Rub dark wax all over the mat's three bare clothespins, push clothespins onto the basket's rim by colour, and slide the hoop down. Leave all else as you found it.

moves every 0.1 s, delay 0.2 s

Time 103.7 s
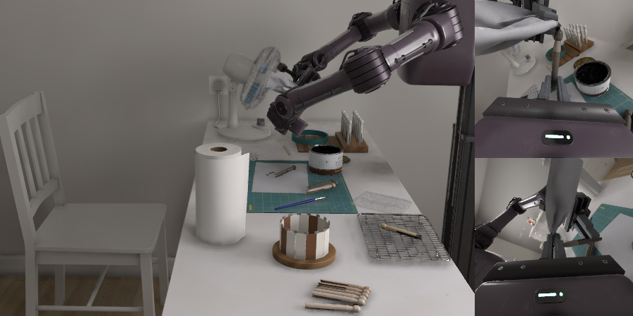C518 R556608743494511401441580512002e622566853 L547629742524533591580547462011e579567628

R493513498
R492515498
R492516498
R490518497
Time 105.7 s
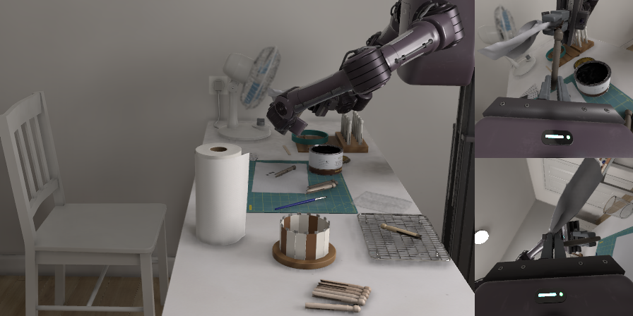C518 R556609747433476429457590510002e638585849 L547630742524533591580546462011e579567628

R487525496
R488523496
R490518497
R492508501
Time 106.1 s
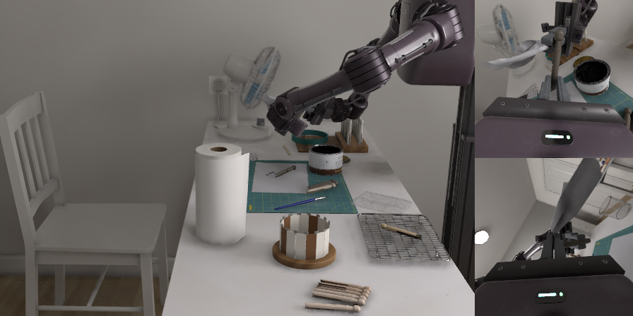C518 R551616746433475430456589510002e636590845 L547630742524533591579547461011e579567628

R496497506
R503486510
R510478510
R516476509
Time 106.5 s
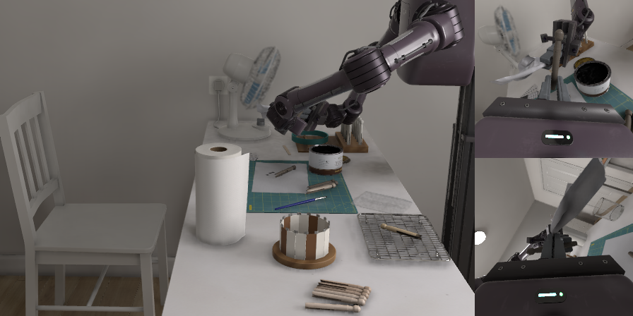C518 R547620746433476430457590510002e634592844 L547629742524533591580547462011e579567628

R518477507
R512485503
hold
R501500500
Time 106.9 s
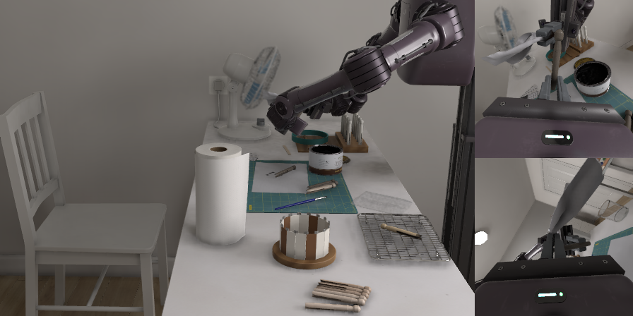C518 R552612750433476430457590510002e639584850 L547629742524533591580547462011e579567628

hold
hold
hold
hold
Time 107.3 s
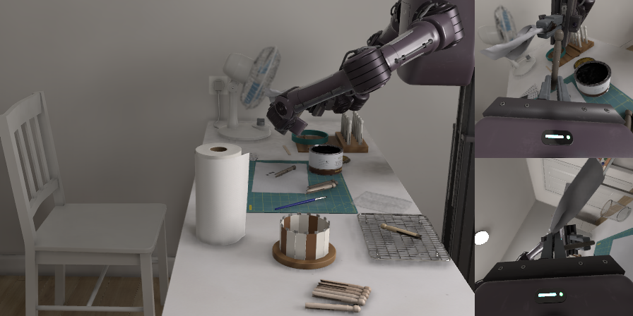C518 R554609751433476430457590510002e639583850 L547629742524533591580546462011e579567628

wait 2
R503498505
R505496512
R509493523 L501500500499500500500
R513490533 L500502500497500501500
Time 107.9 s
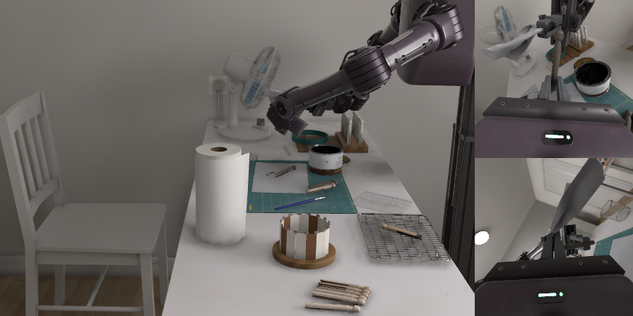C518 R554609752433476430457590510002e640583851 L547629742524533591580546462011e579567628

R516489541 L497508501491500502500
R517488547 L494515502485500503500
R517487549 L490523503478499505500
R517487548 L487529502471499506500
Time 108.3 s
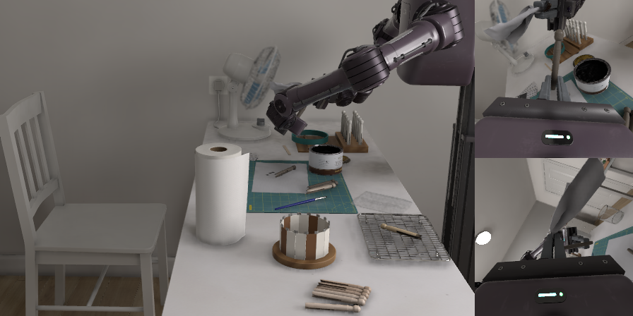C518 R559606766433476429457590510002e646571856 L546631743524539589579545459011e578566629

R516488544 L486531501468498507500
R514489539 L485531500467498508500e474480549
R510492529 L485531499466498508500e475481561
R507495518 L484529499467498508500
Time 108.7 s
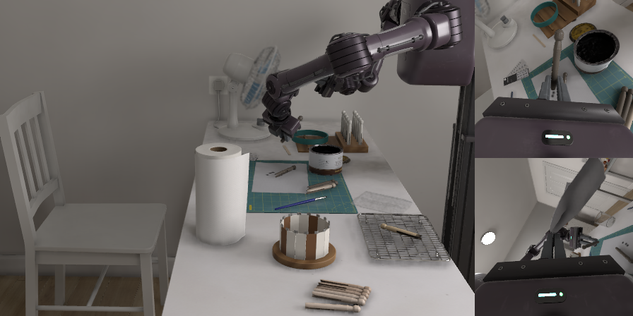C518 R566601785433476429457590511002e652554860 L542642744519568571577534446011e569559641

R504497508 L486527498469498508500
L488523498472498507500
L491520498479498505500
L495517499486499504500
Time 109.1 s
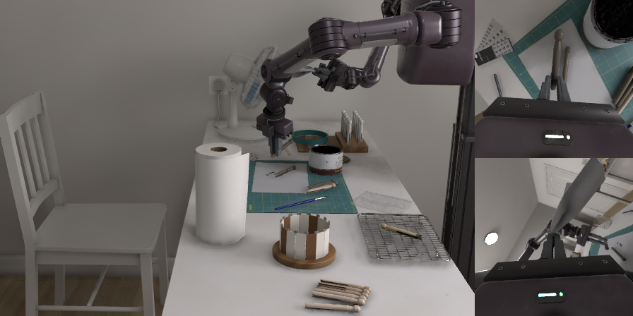C518 R570598797433476429457590510002e653548860 L534657744506597523576511436011e561554669

L499517499
L501517499498500501500
L501514499
L501512499
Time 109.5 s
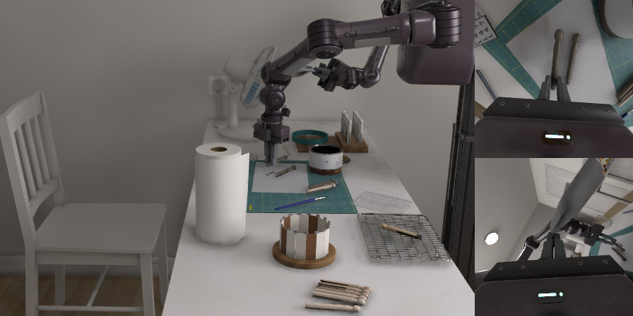C518 R570598797433476430457590510002e653548860 L531664744500600501577500436011e563557688

L501507499
L502503500501500500511
hold
L501499499
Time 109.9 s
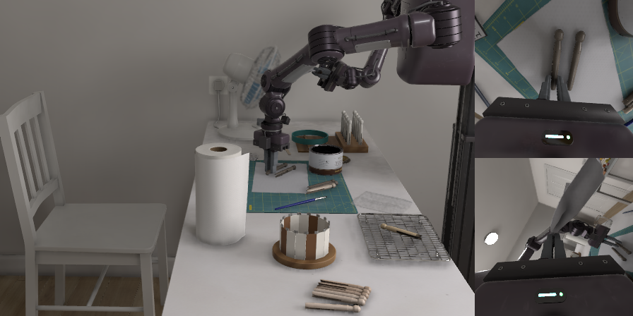C518 R570598796433476430457590510002e653548860 L530671743500600500577500436011e564561690

hold
hold
hold
L501498499
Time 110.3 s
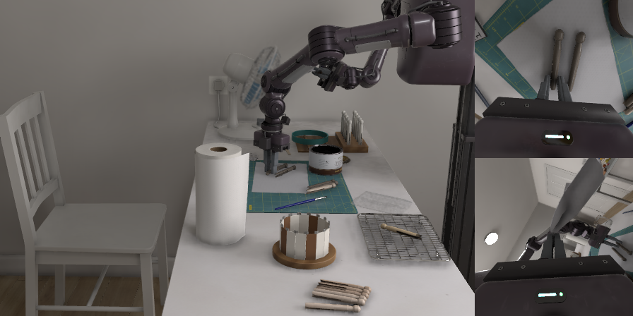C518 R570598796433476430457590510002e653549860 L530671744500600500577500436015e564561690

L501493499
L501485498500500500497
L502474497
L505467496500501500500
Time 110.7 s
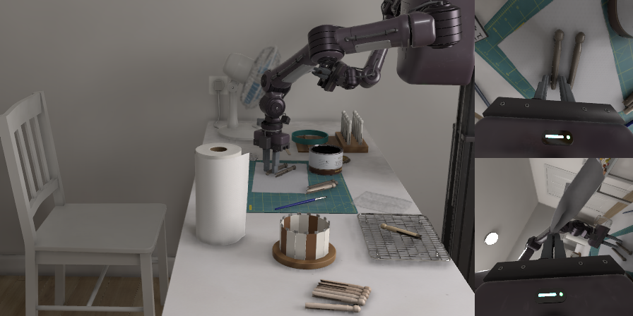C518 R570598796433476430457590510002e653549860 L530671744500600500577500436022e563560689

L511470490500502500500e495478483
R501500497501500500500 L519477483500504499500e495479479
R502505492506500501500 L528484475500506499500
R502511486512501501500 L535489468500508500500
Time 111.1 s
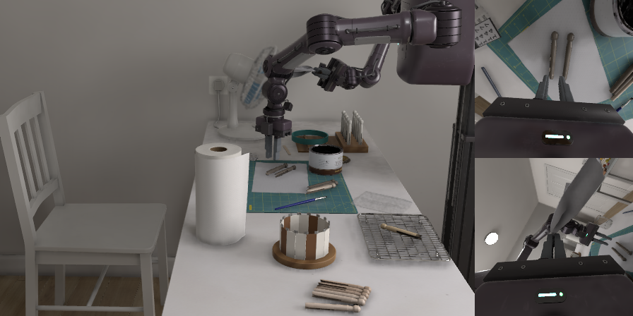C518 R570598796433476429457590510002e653549860 L533658742499600500576501435019e561552682

R502520477521501502500 L539491465500509500500
R502527469530499504500 L541491464500509500500
R503533463535497506500 L541491464500509499500
R505537461538494506500 L540491465500510499500e508489468
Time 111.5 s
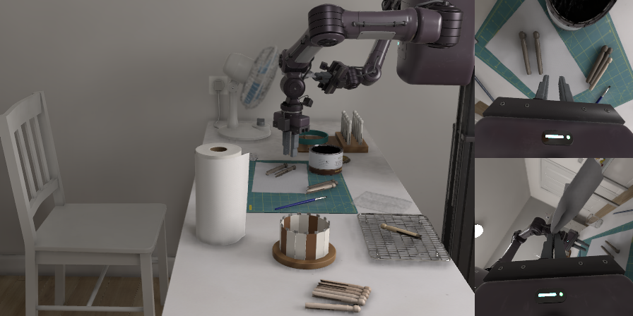C518 R570603790433487427455585527002e654546860 L547652729499600501568501427019e561545666

R505539460539491506500 L538492467499509500500
R506538461539488506500 L533492472499507500500
R506538461538485505500 L524494479500505499500
R506537462537483505500 L516496486500504499500
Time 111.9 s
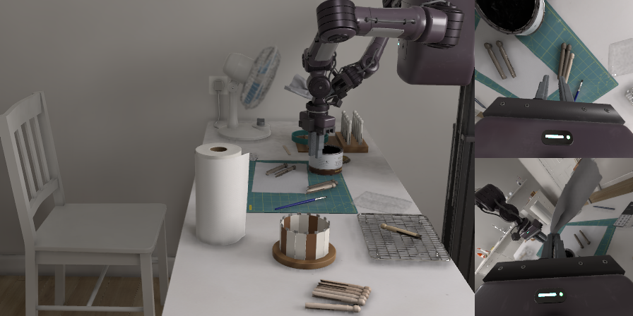C518 R571619773439523424444555562002e653547860 L564648714499600500557501418019e564540650

R506534466533482504500e476544493 L507499493
R506530471527483502500e470541490 L502500497
R504522480520487501500
R504513487513491501500
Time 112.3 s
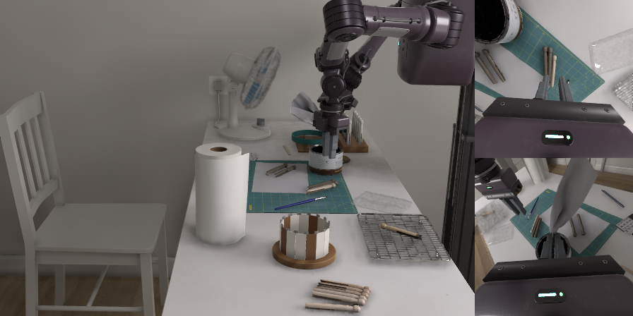C518 R573636757453558433425513564002e646563859 L571646707500600500552500414019e567539644

R503506493506495500500
hold
hold
hold
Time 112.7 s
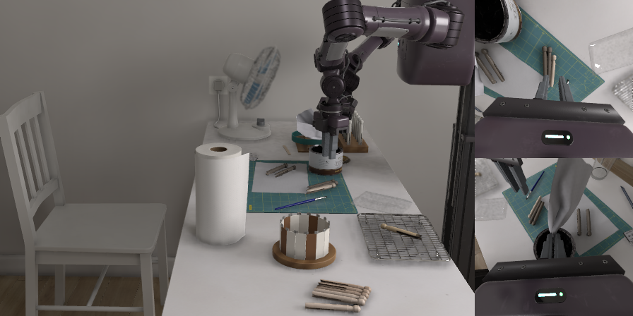C518 R574643750462571441416500554002e638573855 L571646707500600500552500414019e567539644

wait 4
R501499499
hold
hold
R501506499 L496505497
R501514499 L490511493
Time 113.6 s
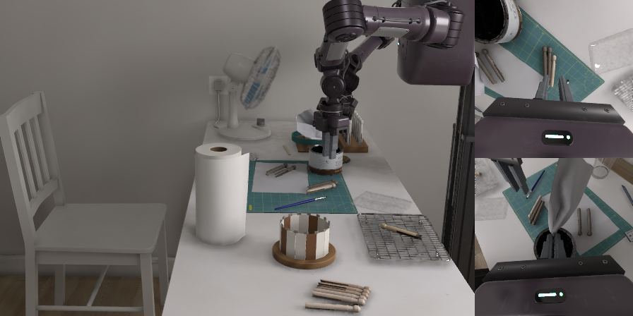C518 R574642750462571441416500554002e638573855 L571646707500600500552500414019e567539644

R501520499 L481521488
R502523499 L473529484
R501520499 L473531483e503522491
R501517499 L477528485
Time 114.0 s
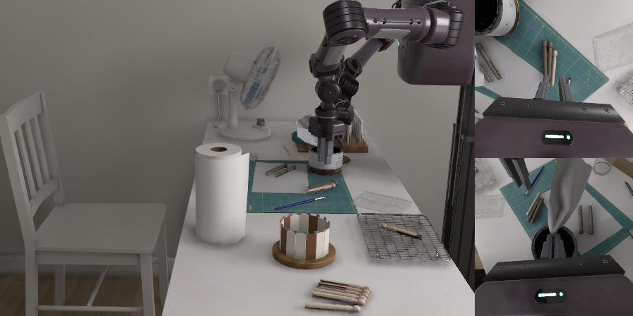C518 R574648750463571441416500554002e638576854 L566652705500600500552500414019e567542643

R501516500 L486524490
R501515500 L494519496e501517500
R502512500 L499516499e502518499
R502508500 L501513500e501513501
